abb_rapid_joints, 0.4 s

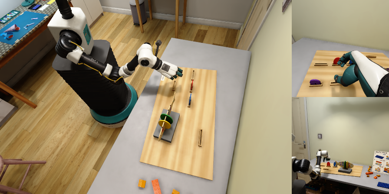R joints 50 5 96 4 -88 41, 676 -247 144, 32 38 -87, 84 -53 8, 35, tips 15 22 124, 24 72 125, 6 72 125, -10 40 66, -21 39 60. Torso joints 219. Base. Camera 641 -863 864, -15 52 -84, 99 7 -14
MoveAbsJ [50.2,5.4,96.4,4.2,-87.8,41.0], vmax, fine, tool0;
g_MoveTo 35.2;
Set_thumb [15.0,21.7,124.2];
Set_index [23.9,72.1,125.1];
Set_middle [6.4,71.7,125.5];
Set_ring [-9.9,40.2,66.3];
Set_little [-20.8,38.8,59.7];
Set_torso [218.6];
Set_base [0.0,0.0,0.0];

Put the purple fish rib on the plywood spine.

MoveAbsJ [49.3,1.6,93.6,12.0,-85.9,31.2], vmax, fine, tool0;
g_MoveTo 35.4;
Set_thumb [15.1,21.8,124.3];
Set_index [24.7,72.1,125.0];
Set_middle [6.4,71.6,125.5];
Set_ring [-9.9,40.4,66.0];
Set_little [-21.3,38.8,60.0];
